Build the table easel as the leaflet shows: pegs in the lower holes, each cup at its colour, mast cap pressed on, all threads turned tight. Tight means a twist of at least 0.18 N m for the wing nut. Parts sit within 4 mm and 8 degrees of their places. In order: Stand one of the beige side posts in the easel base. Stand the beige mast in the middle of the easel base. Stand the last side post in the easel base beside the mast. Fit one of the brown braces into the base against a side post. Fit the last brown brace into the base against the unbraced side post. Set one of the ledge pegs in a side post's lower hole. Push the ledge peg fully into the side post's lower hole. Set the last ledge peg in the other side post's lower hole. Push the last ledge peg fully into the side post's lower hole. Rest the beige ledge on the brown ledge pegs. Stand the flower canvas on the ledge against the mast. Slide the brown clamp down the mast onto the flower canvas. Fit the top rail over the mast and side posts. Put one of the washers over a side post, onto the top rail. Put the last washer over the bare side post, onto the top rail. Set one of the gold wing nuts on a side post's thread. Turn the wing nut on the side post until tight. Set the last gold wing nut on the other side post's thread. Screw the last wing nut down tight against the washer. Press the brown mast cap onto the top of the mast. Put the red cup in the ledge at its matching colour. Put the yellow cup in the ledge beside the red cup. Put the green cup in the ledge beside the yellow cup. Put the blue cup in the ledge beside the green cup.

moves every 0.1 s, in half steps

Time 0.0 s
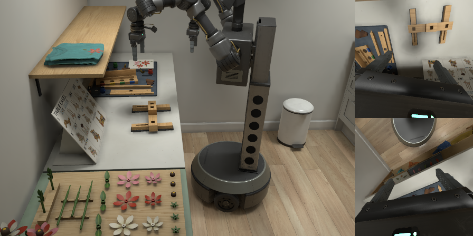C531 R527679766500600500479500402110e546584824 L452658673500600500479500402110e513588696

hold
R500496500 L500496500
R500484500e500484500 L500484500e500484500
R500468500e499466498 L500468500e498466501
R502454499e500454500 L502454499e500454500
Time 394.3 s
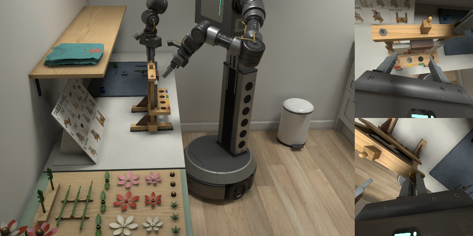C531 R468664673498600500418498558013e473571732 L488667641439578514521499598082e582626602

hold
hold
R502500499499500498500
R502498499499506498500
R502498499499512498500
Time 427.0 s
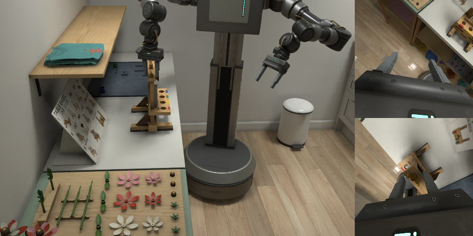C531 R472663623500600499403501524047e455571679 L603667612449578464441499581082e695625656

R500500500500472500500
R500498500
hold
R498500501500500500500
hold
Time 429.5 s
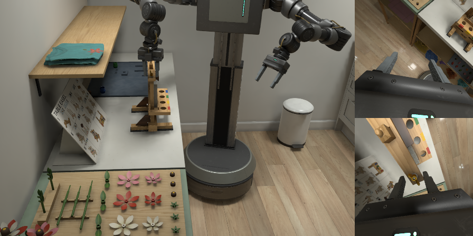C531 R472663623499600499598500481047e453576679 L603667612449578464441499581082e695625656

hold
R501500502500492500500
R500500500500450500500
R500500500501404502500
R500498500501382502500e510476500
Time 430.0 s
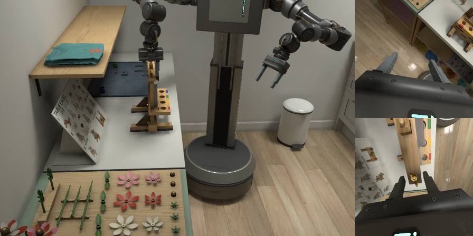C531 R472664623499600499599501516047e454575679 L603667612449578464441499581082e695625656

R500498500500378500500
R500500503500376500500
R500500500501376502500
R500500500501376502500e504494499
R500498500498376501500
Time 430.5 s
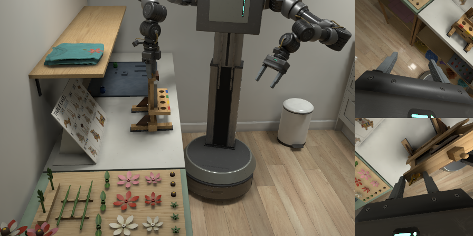C531 R472663623500600499517501598047e456570679 L603667612449578464441499581082e695626656

R500500500500376500500e496506501
R500500500500376500500
R498502501500376500500e497506500
R500498500498378501500
R500500500498378501500e500500500
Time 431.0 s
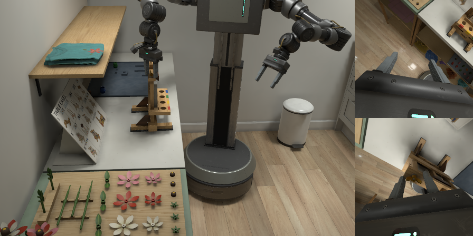C531 R472663623500600499419501558047e455571679 L603667612449578464441499581082e695625656

R500498500500386503461e500502500
R501500502501426502500
hold
hold
R498500501500500500500
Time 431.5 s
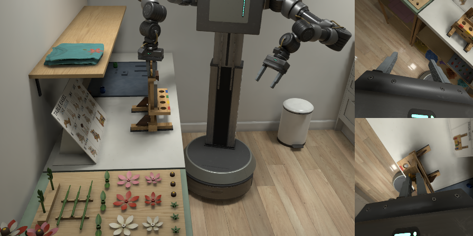C531 R472663623500600499402500518013e456571679 L603667612449578464441499581082e695626656

hold
R500500500500508500500
R500500500499550498500
R500500500499596498504
R500500500499618498500
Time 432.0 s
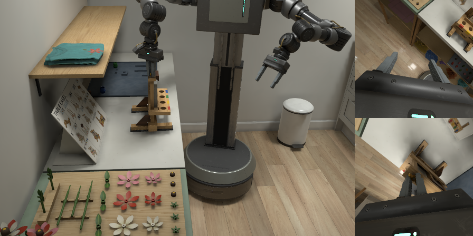C531 R472663623500600499420500560013e454573679 L603667612449578464441499581082e695626656

R500500500499622498500
R500500500500624497500e497506500
R502500499500614497500
R502500499500572500500
R502500499500530500500
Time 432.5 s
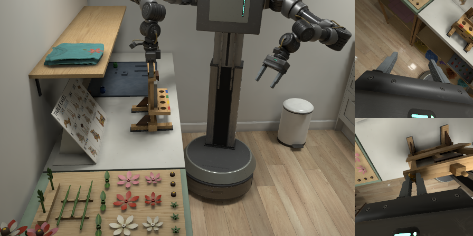C531 R472663623500600499495501600013e453576679 L603667612449578464441499581082e695625656

hold
hold
R500500500500548500500e503492500
R500500500499598498500e503492500
R500500500499622498500e501492502
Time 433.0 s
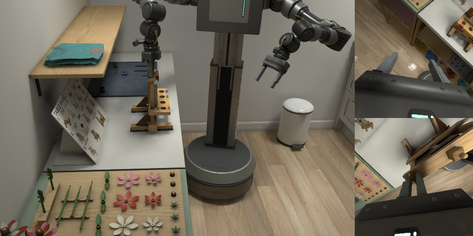C531 R472663623499600499540501591013e453575679 L603667612449578464441499581082e695626656

R502500499499624498500
R499500498499624498500e500500500
R499500498500622497500e504492499
R500500500500624497500
R502500499500614500534e500506497
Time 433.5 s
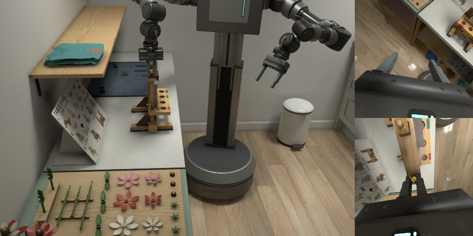C531 R472663624500600499600501504013e453576679 L603667612449578464441499581082e695626656

R499500498500574500500
hold
hold
R501500502500500500500
hold
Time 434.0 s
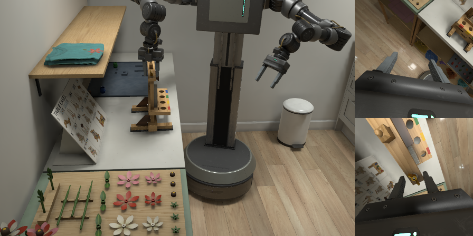C531 R472663623499600499598501481047e453576679 L603667612449578464441499581082e695625656

R500500500500492500500
R500500500500450500500e504484502
R500500500500404500500
R500498500500382500500
R500498500501376502500
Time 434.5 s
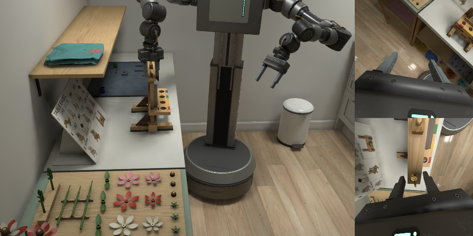C531 R472663623500600499588501547047e455573679 L603667612449578464441499581082e695625656

R500500500501376502500
R500500500500376500500e503492500
R500500500500378500500e495500504
R500500500498376501500e496506501
R498500501498376501500
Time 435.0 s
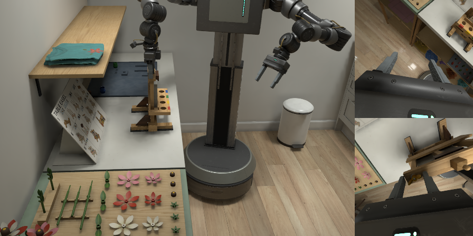C531 R472664623500600499506501600047e455571679 L603667612449578464441499581082e695625656

R498500501501376502500e498502501
R501498502501378502500
R503500500500376500500e500502500
R500498500498376501500e498500501
R500500500500384500461e497502502
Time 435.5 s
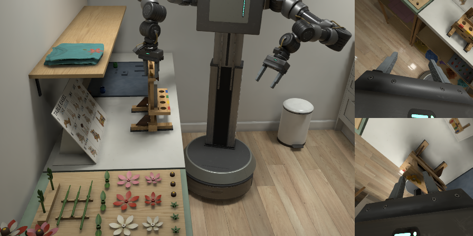C531 R472663623500600499408501540047e455571679 L603667612449578464441499581082e695626656

R498500501500426500500
R500500500500472500500
R500500500
hold
R500500500500500500500
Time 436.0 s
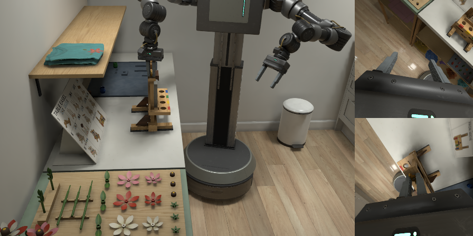C531 R472663623500600499402501519013e455571679 L603667612449578464441499581082e695625656

R500500500500508500500
R500500500500550500500
R500500500500596500500
R500500500499618498504
R500500500499622498500
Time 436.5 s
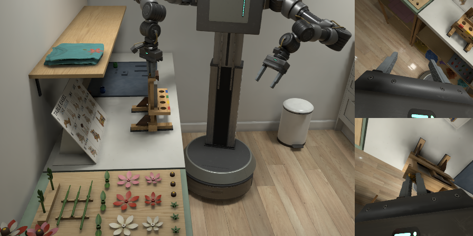C531 R472663623500600499435501576013e454574679 L603667612449578464441499581082e695625656

R500500500500622497500e497510500
R500500500500622497500e502500499
R500500500499624498500e502496499
R502500499500624500500
R502500499499624498500e502500499
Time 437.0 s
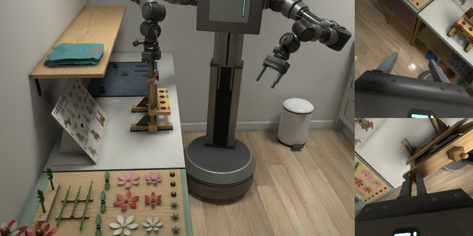C531 R472664623499600499540501592013e453576679 L603667612449578464441499581082e695625656

R500500500499624498500e502498499
R500500500499624498500e501492502
R500500500500624497500
R502500499500624497500e503500498
R499500498500616500534
